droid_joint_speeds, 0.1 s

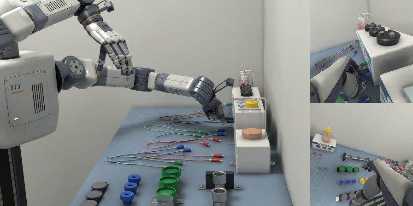R joints 124 8 -79 95 -91 101 -93, 441 75 346, 0 0 -100, 100 0 0, 96, tips 15 -12 123, 21 106 124, 4 106 125, -13 107 122, -28 104 102. L joints 28 74 -29 94 32 -107 138, 451 651 32, 28 29 -92, 60 -80 -6, 0, tips 16 -38 106, 19 -54 107, 6 -44 63, -10 -43 56, -22 -42 51. Torso joints 624. Base. Camera 1456 -972 614, -62 74 -25, 78 63 -5

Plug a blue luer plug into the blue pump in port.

[0.01, 0.02, 0.02, 0.04, 0.01, 0.01, 0.03, 0.00, 0.000, 0.000, 0.000, 0.000, 0.000, 0.000, 0.000, 0.000, 0.000, 0.000, 0.000, 0.000, 0.000, 0.000, 0.000, -0.12, 0.14, 0.06, 0.16, 0.12, -0.02, 0.11, 1.00, 0.000, 0.000, 0.000, 0.000, 0.000, 0.000, 0.000, 0.000, 0.000, 0.000, 0.000, 0.000, 0.000, 0.000, 0.000, 0.000, 0.000, 0.000, 0.00]
